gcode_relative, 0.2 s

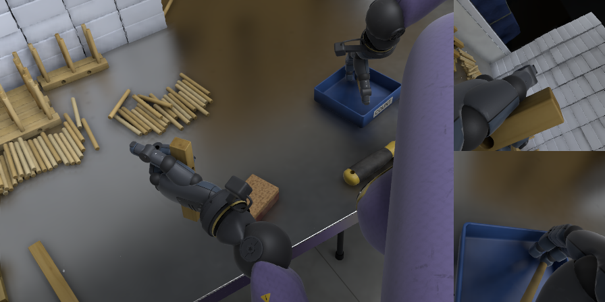R 275 -556 788, -6 25 -97, 29 -92 -26, 83, tips 17 -17 101, 26 97 104, 7 97 104. L 498 -161 1008, 33 -92 22, -94 -30 16, 0, tips 59 -81 67, 26 -25 63, 7 -25 63. Camera 247 283 1515, 25 -63 -74, -96 -27 -10

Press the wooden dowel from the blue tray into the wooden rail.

T1 G91 G1 X-1.0 Y18.5 Z3.0 A1.3 B0.1 C0.3 S82.6
T2 G91 G1 X0.0 Y-0.1 Z0.0
